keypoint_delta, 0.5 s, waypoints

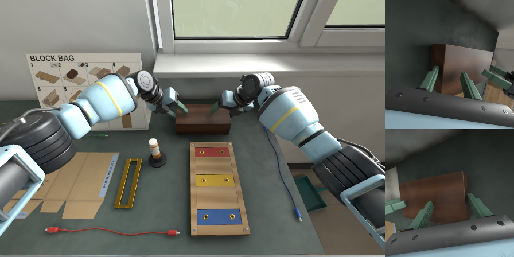R 119 488 511, -37 87 32, 93 35 13, 79. L -54 489 513, 57 80 18, 82 -55 -12, 51. Base. Head 0 49. Camera 562, 0 75 66, 100 0 0

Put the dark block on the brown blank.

R490491499503501501494499501 L512491500497502500505498499 B500500500
